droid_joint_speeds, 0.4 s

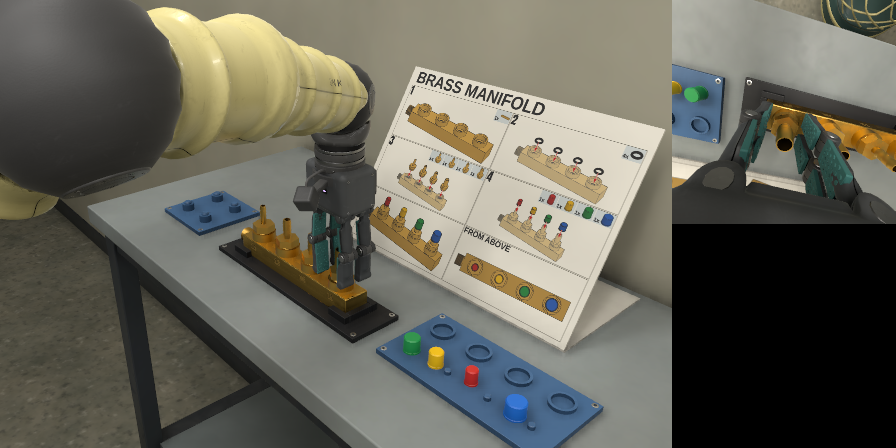R joints 148 56 28 110 -66 -71 -142, 671 -413 74, 2 0 -100, 8 100 0, 41. Torso joints 527. Camera 126 -1006 537, 60 66 -45, 74 -67 0

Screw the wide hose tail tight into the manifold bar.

[0.00, 0.00, 0.00, 0.01, 0.00, 0.00, -0.01, 0.82, 0.000]
